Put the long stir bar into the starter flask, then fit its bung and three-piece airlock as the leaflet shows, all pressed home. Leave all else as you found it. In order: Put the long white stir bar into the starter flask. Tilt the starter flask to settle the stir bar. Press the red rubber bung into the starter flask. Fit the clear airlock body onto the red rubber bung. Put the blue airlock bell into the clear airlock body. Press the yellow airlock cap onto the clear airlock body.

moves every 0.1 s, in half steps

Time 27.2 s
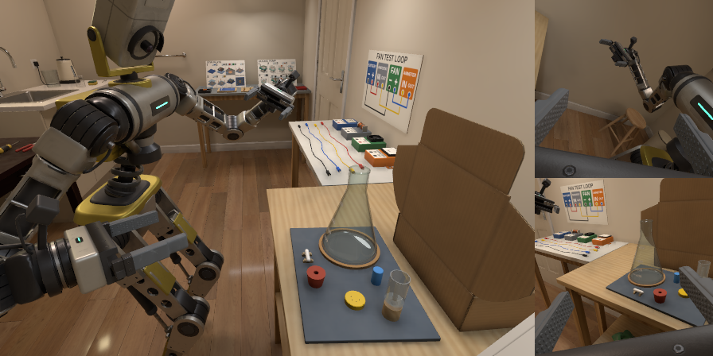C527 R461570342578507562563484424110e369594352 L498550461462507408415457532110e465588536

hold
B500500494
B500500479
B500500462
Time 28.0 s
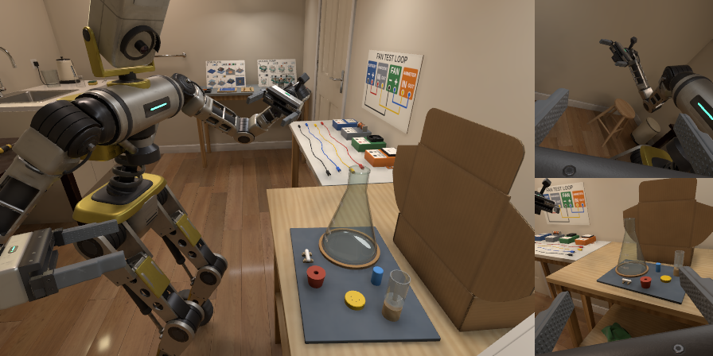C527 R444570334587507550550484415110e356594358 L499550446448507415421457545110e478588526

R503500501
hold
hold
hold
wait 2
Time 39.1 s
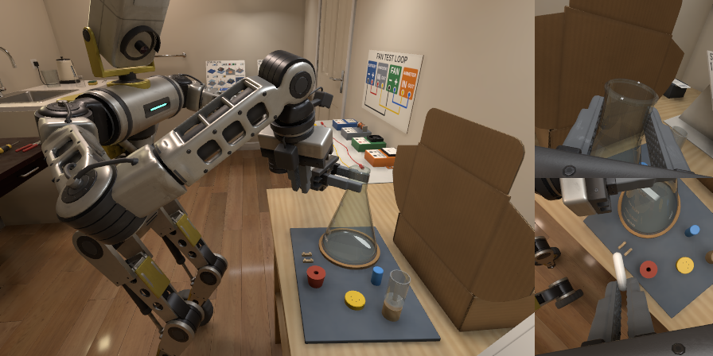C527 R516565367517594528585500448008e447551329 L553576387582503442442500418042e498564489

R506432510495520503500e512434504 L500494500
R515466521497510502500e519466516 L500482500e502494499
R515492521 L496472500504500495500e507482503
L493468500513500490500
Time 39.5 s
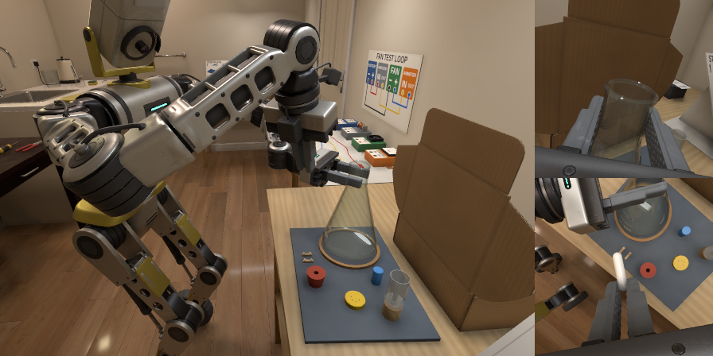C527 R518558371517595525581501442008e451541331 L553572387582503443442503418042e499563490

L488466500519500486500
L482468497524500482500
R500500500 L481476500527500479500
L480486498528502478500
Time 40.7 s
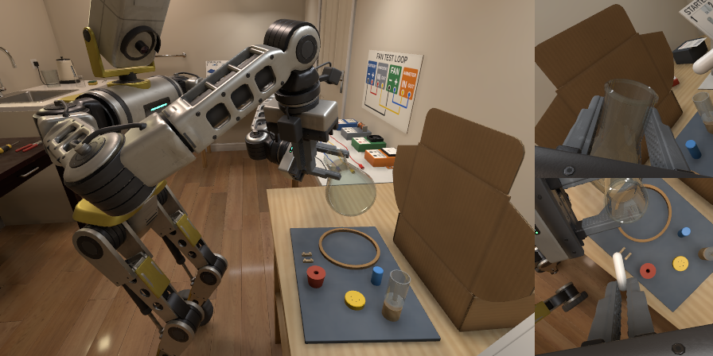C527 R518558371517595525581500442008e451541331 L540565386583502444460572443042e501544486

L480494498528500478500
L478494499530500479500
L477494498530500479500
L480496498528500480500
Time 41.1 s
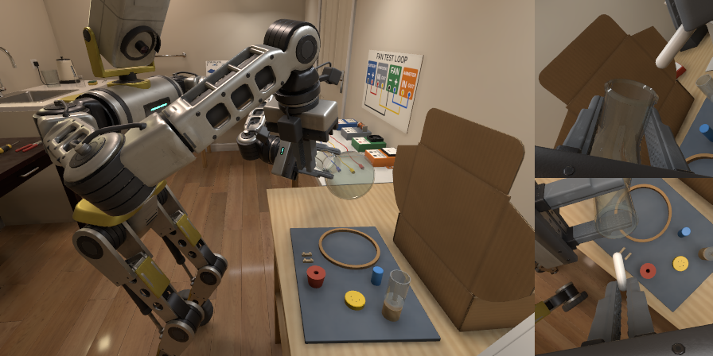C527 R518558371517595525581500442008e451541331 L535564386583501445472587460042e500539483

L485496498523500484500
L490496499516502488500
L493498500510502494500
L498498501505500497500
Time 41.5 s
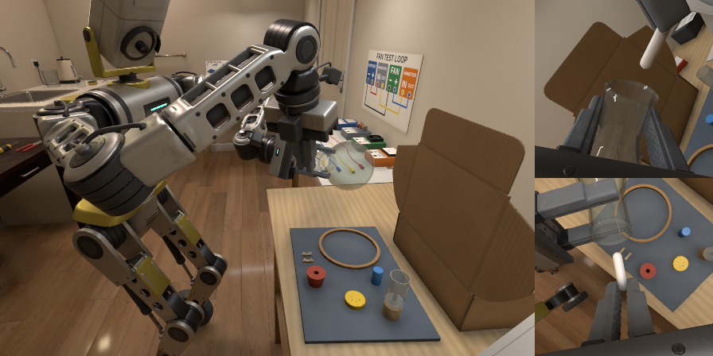C527 R518558371517595525581500442008e451541331 L533563386583501444478592469042e500536482

hold
L500498500502500496500
hold
hold
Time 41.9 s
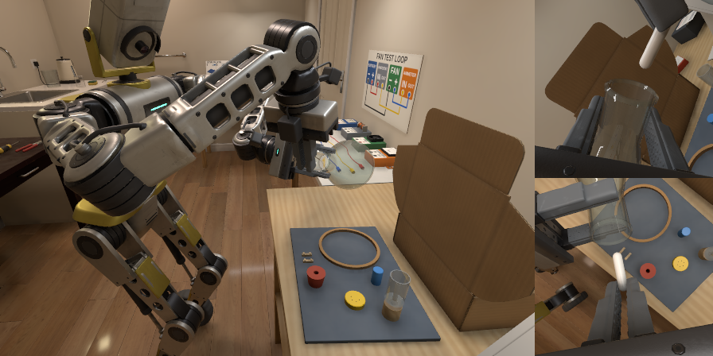C527 R518558371517595525581500442008e451541331 L533563386583501444479593469042e500536482

R508506514
R518512524499502498500
R522516531
R521514530
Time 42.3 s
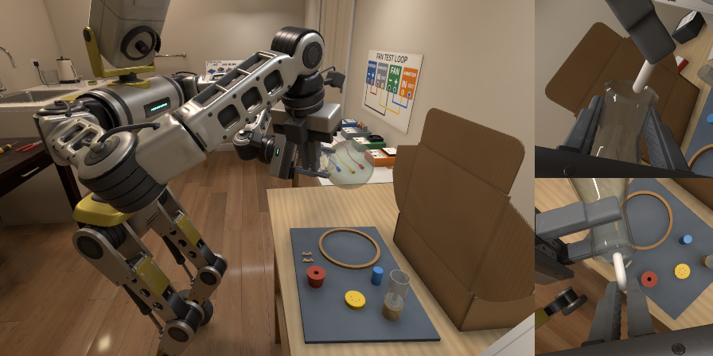C527 R522561376518595524581500441008e454542334 L533563386583501445478593469042e500536482

R518512524502500499500
R513508518502500499511
R506504510
hold
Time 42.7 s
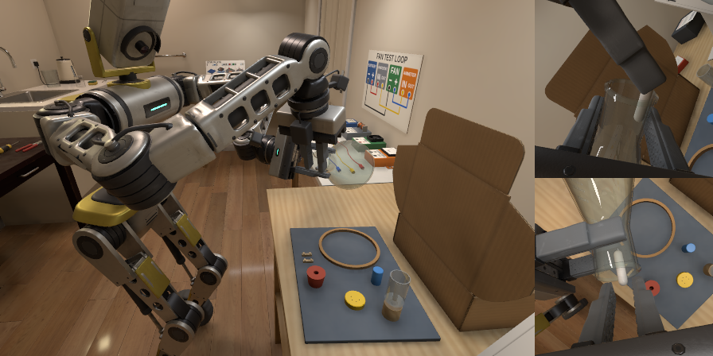C527 R524562379518595525581500441019e456542336 L533563386583501445478593469042e500536482

hold
hold
hold
R490494487
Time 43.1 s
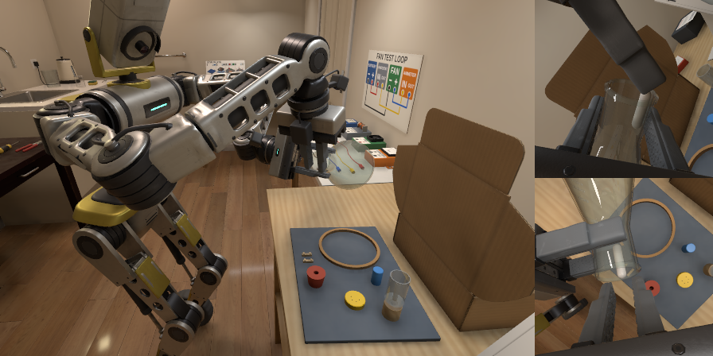C527 R524562379518595525581500441019e456542336 L533563386583501445478593469042e500536482

R480488472500502500540
R469488453501508497540 L499498498498500501500
R465494444501516497532 L499498498493500504500
R478512453502524496500 L500498500491500508500
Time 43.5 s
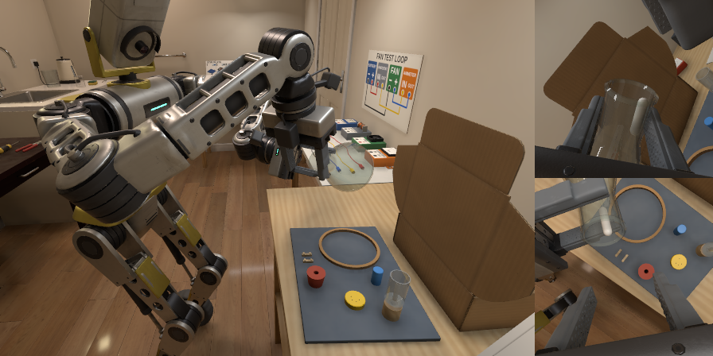C527 R518561369522595524576499435060e449543330 L533563385583501444476591465042e500537482

R495532470503532493500 L500498500491500508500
R503542479503536493500 L498500501490500506500
R503542479503536493500 L497500499488500507500
R503542479503536493500 L500498500488500507500
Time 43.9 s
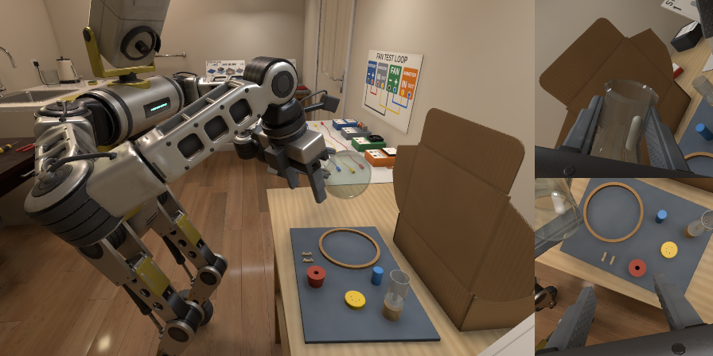C527 R518569364532593519556497417060e442548325 L533563386583502444469585457042e500539483

R503544479501538494500 L502498499488500507500
R503542479501538494500 L506500501486500508500
R503542482503536493500 L510500501486500511500
R502542485503536493500 L518502503481500514500
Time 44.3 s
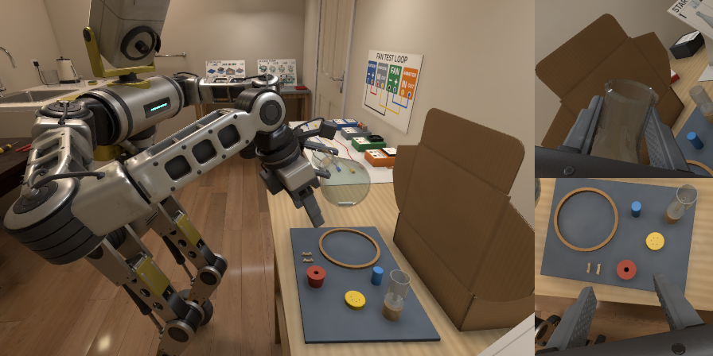C527 R519579360541591510531497405060e437552322 L535563386583503444462577448042e501542484

R501542490503536493500 L524504501474500519500
R502540496502536492500 L529506501470500521500
R502540503503536493500 L530504503470498521500
R502540511503536493500 L530504503472498520500
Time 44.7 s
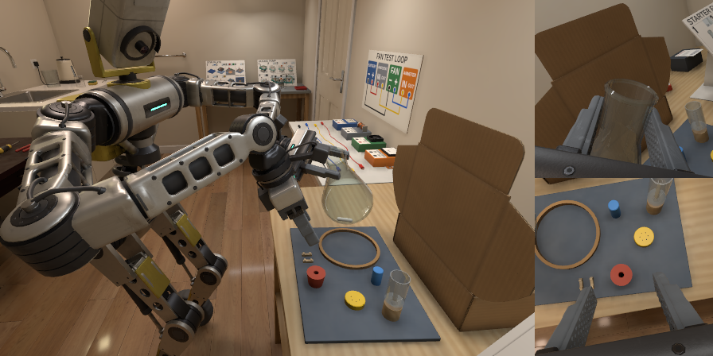C527 R519587359547588501505498400060e435556321 L541565386583503444452556432042e501548487

R501540516503536493500 L530504503472500520500e499522510
R502548518501534494500 L529504501470500521500e499520506
R501556516501530494500 L528506504470500521500e498522508
R500552512501518497500 L528508504470500521500e497526507
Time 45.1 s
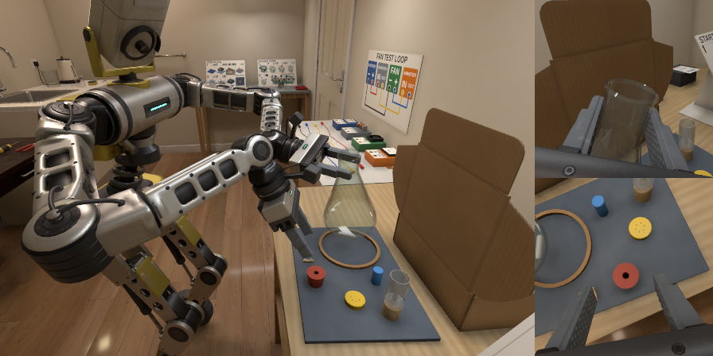C527 R520598363549587491482500402060e436561324 L547566386582504443445531423042e501553489

R499540506 L527510502470500521500e496528505
R500522500 L523518500472500520500e494534501
R499508498 L519526500474498519500e493536500
L513526502481498514500e493528500
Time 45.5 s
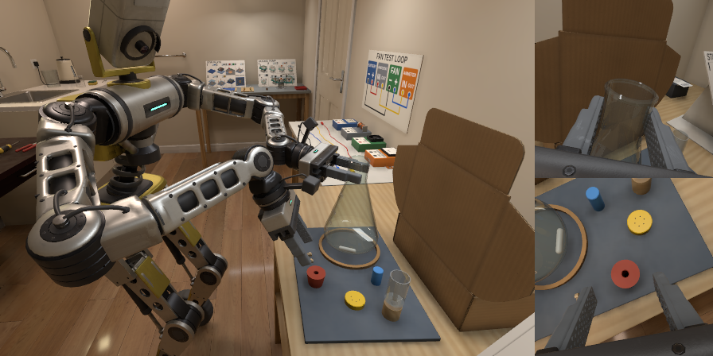C527 R520602363549587490481500402060e436563324 L552571386582504442442506419042e499560490

L506516501486500508500e496518500
L503508501493500504500
hold
hold
hold
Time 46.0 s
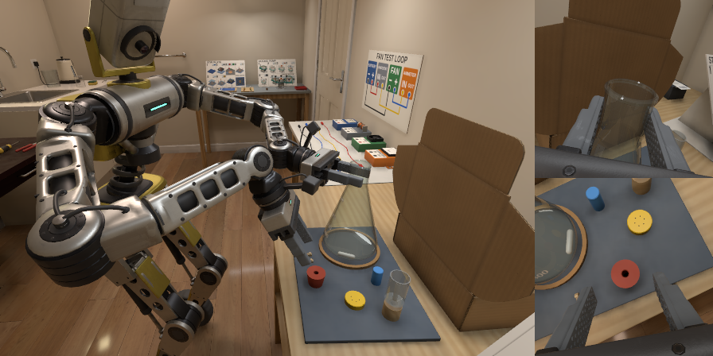C527 R520602363549587490481500402060e436563324 L553573387582504442442501418042e499562489

hold
L498498501498500501500
R503506501 L498500501
R509520499 L500504500
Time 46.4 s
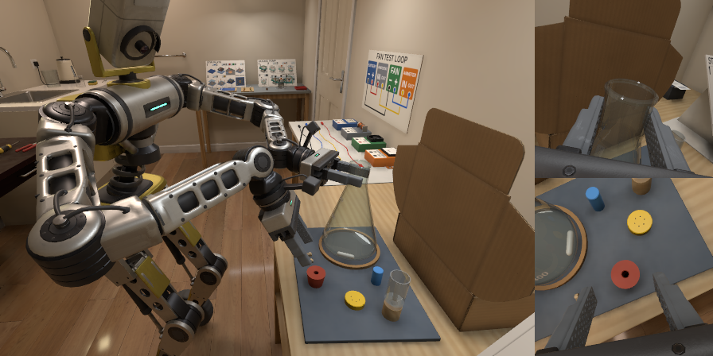C527 R520603363549587490481500402060e436563324 L553573387582504442442500418042e499562490

R515536498502500499500 L500508500
R520548497 L500510500500502500500
R520548497 L500510500
R517538497 L500510500
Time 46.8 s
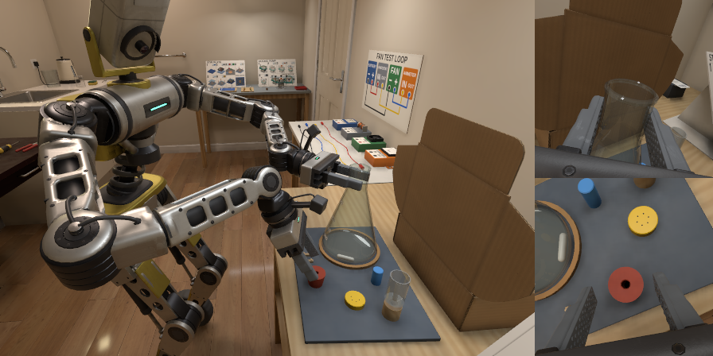C527 R524612362549587491480500402060e437567326 L553575387581504442442500419042e498564490

R512526497499502498500 L497510499499500498528
R510520496
R506514499500500500500
R504506500
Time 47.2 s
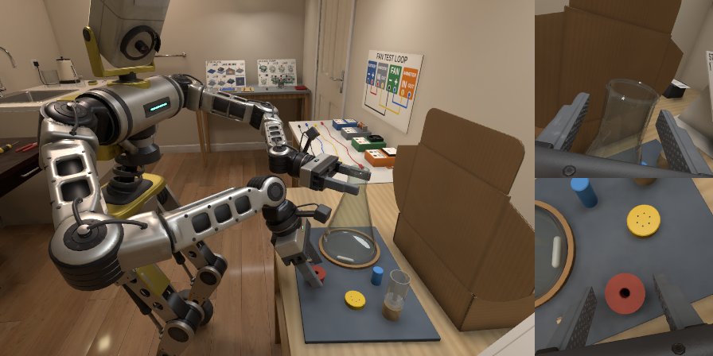C527 R526616362549586490480500402060e438569328 L553576387581503442442500419070e498565490

hold
hold
R500500500500500500475
hold
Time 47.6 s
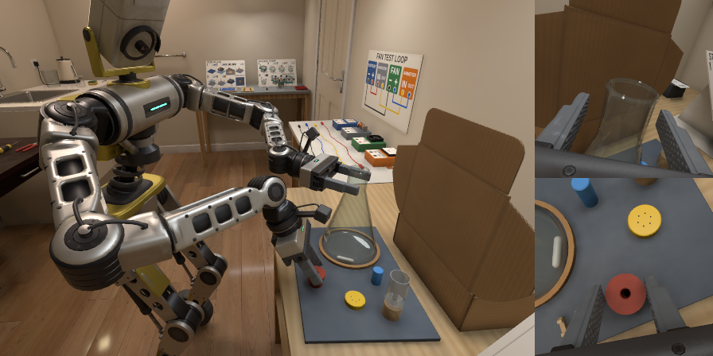C527 R526616362549586490480500402038e438569328 L553576387581503442442500419070e498565490

hold
hold
L494500506
L482498513
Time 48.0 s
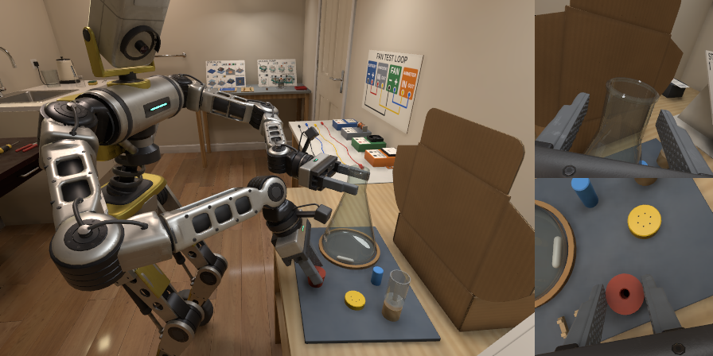C527 R526616362549586490480500402037e438569328 L552576387581503442442500419070e498565490

L465498527501500502500
L445498541
R500492500 L443500552505502508500
R500476500 L455506556513506518500
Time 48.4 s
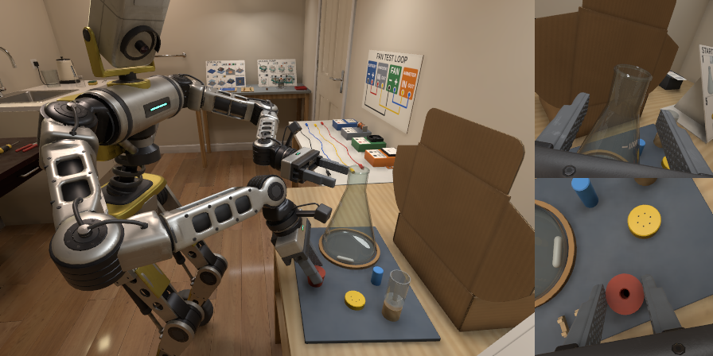C527 R526615362549586490480500402037e438569328 L541576397580509441441499419070e498565499

R499456503 L473510552520508521500
R498440508500498500500 L488516545524508523500
R497424514500494500500e510466494 L498516539523506526500
R497410521500492500500e513460494 L501514539524506527500
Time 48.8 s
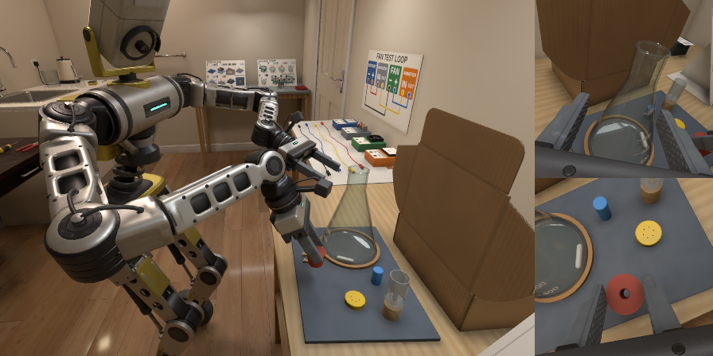C527 R525601364550586492483500402037e440564327 L539579406573532440437501423070e499556510

R497402525500490500500 L501516539524508527500
R498400532500490500500 L500516538523508526500
R506404536500490500500 L498516539523508526500
R518406541500490500500 L499516540524508527500
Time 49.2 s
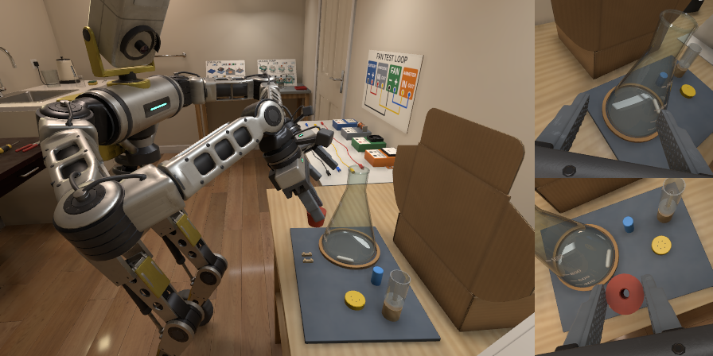C527 R526581371550586495490500400037e445556328 L538582414562555444431502427070e498545516

R530412548500490500500 L499514540524506527500
R540420553500490500500 L496514540523506526500
R546432556500490500500 L496514540523506526500
R551440555500490500500 L498514539520506525500
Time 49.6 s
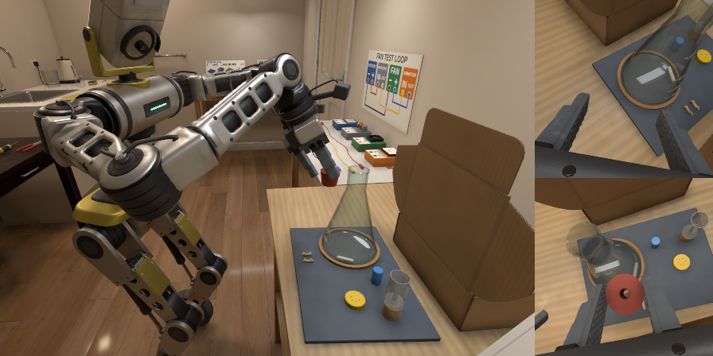C527 R535564383550586499498500400037e457548337 L538585423547574452428501431070e497536519

R545454545500492500500 L497510530517506520500e497476502
R532468532 L497508521511504514500
R518484517 L497502511508502509500
R507494507499498498500 L499502506
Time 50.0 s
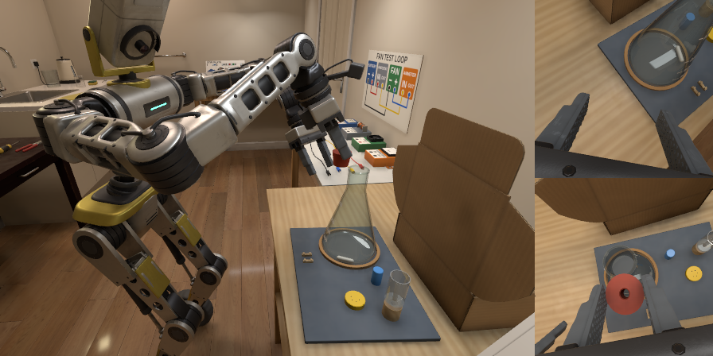C527 R540558389550587500500500400037e464542346 L538586427538582457426499433070e497533520

hold
R500500500
R500500500
R507500500
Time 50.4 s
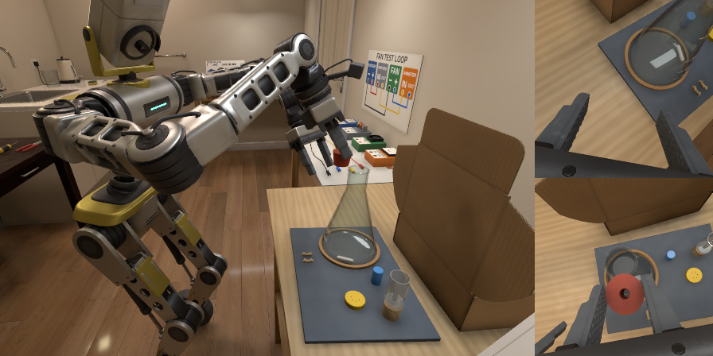C527 R541558389551586500501500400037e464542346 L538587427538582457426499433070e497533519

R522502501
R534504502
R544504503
R540506504
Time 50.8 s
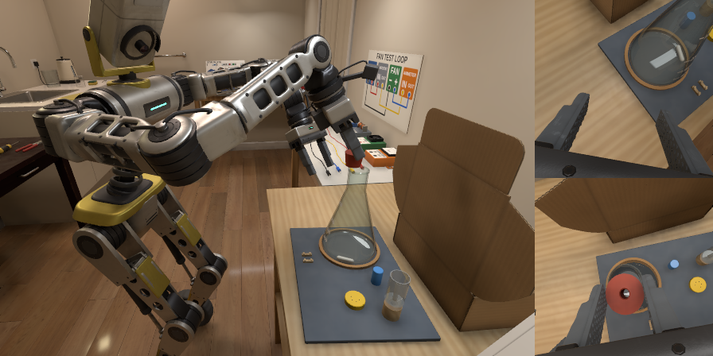C527 R548559389550586500501500400037e466541350 L538587427538582457426499433070e497533519

R527510502
R512514500502500499490
R503516501502500499490
R500518500500500500490
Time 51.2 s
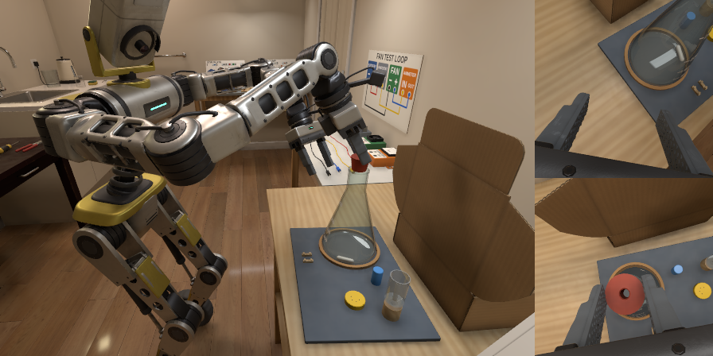C527 R551562389551586501501500400038e467542352 L538587427538582457426499433070e497533519

R500522500
R500524500
R500524500499500503500
R497524499
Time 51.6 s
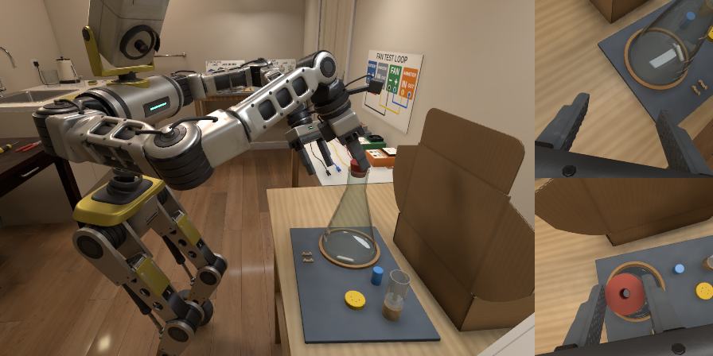C527 R551565390551586501501500400038e467544351 L537586427538582457426499433070e497533519

R499534498499500506500
R499542498501500509500
R499550498
R499552498
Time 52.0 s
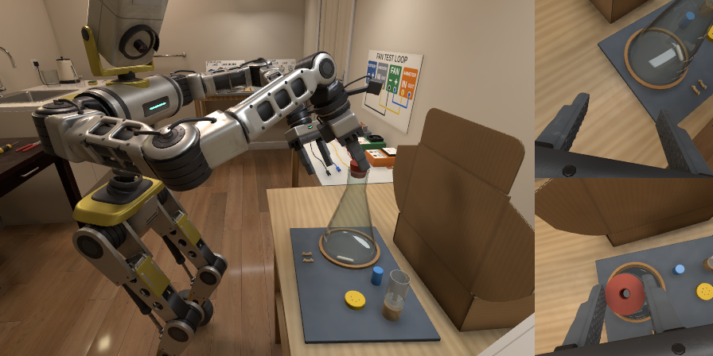C527 R551565389552586501501500400038e467544351 L537586427539582457426500433070e497533519

R498552501500500512500
hold
hold
R500540500499500510500
R500526500500500507500
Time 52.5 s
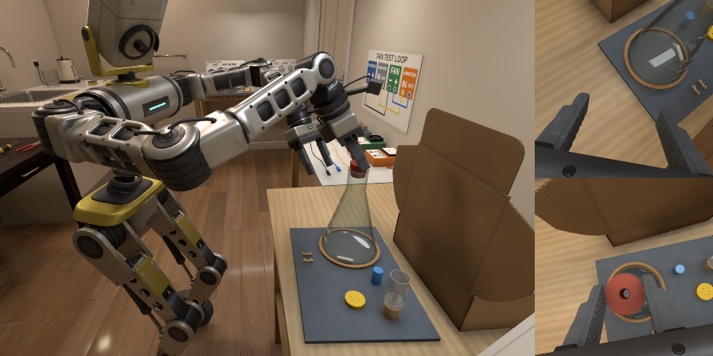C527 R551565389551586501501500400038e467544351 L537586427539582457426500433070e497533519

R500512500499500506500
R500502500499500503518
R500500500
hold
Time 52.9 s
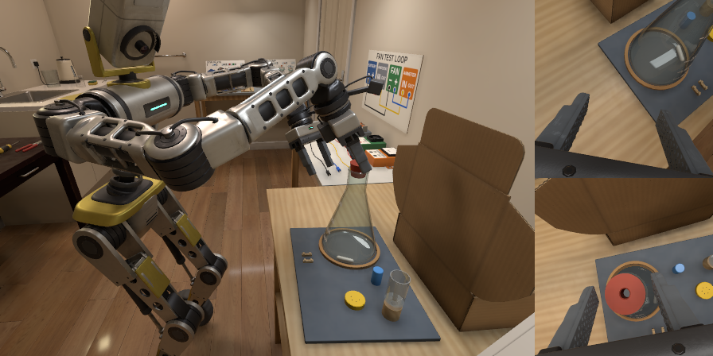C527 R551566389550586501501500400056e467544351 L538587427538582457426499433070e497533519

R500498500
R500496500
R496484500
R487470498
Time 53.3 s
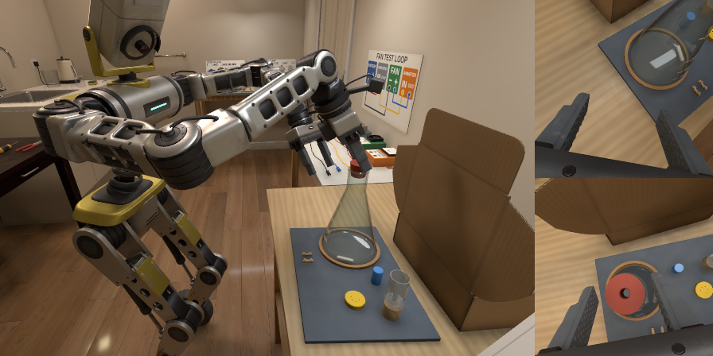C527 R550564389550586501501500400056e467543352 L538586427538582457426499433070e497533519

R464466487499502498500
R449474471499504498500
R471494438500510500500
R503512411500514500500
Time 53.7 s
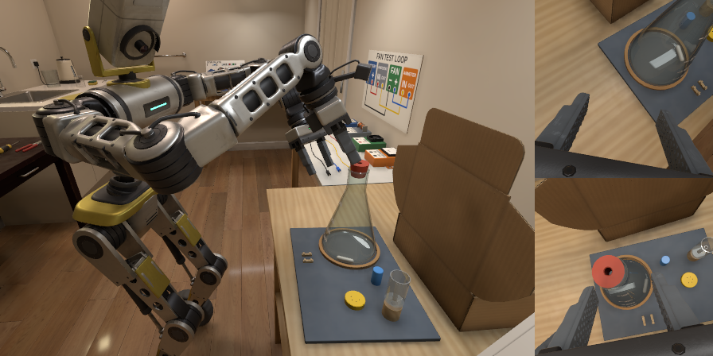C527 R543559383551586498498500400056e463542344 L537586427538582457426499433070e497533519

R522532399501516497500
R524544403501516497500
R523556408499516498500
R523564415499516498500
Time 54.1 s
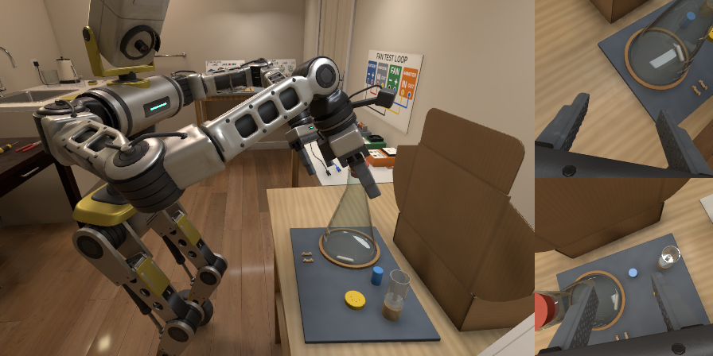C527 R548567362552585493486500401056e458546338 L538586427538582457426499433070e497533519

R520570422500516496500
R517574426500516496500
R514578439499514498500
R512578455499510498500
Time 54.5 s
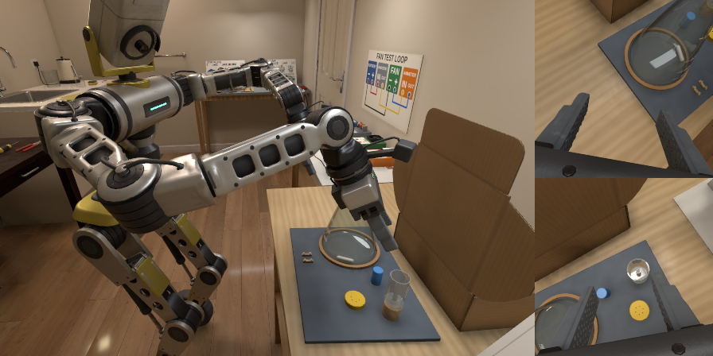C527 R552583347552584487475500403056e455553336 L538586427538582457426499433070e497533519

R507562474499506498500
R503542489
R502520499
R500508500
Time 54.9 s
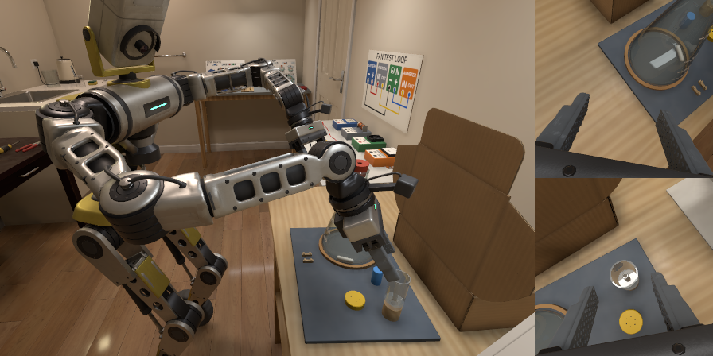C527 R553593343552584485472500404056e454557336 L538586427538582457426499433070e497533519

hold
hold
R504512500
R511526498
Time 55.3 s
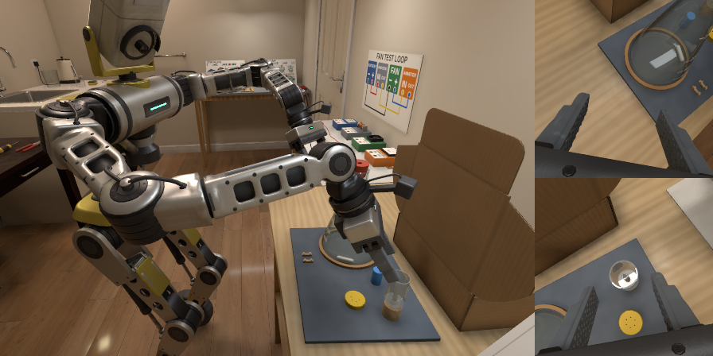C527 R553594343552584485472500404056e454557336 L538586427538582457426499433070e497533519

R516542495
R519546493
R518540496
R514528496
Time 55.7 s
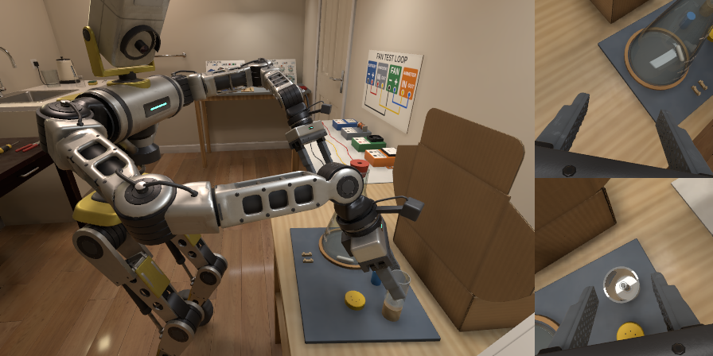C527 R557603342552584485472500404056e457560340 L538587427538582457426499433070e497533519

R511520498
R510518496
hold
R502504499
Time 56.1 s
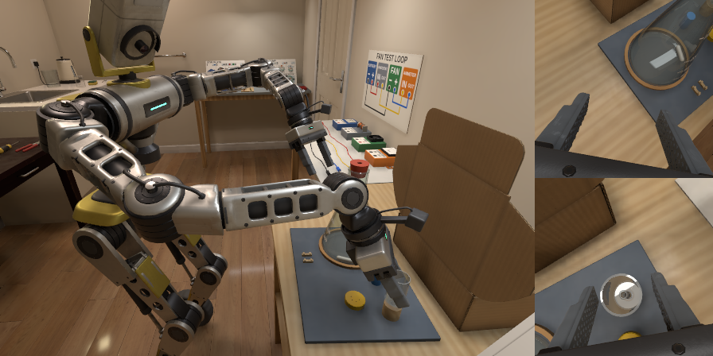C527 R559606341552584485472500404056e458561342 L538587427538582457426499433070e497533519

hold
R500500500500500500470
hold
hold
hold
